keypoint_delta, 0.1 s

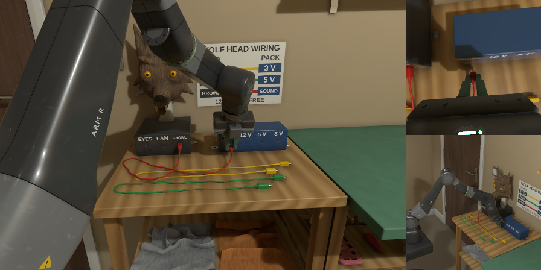R 77 302 724, -2 90 43, 100 1 4, 12. Camera 347, -1 34 94, 100 3 0

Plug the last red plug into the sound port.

R499496507514505490490505489
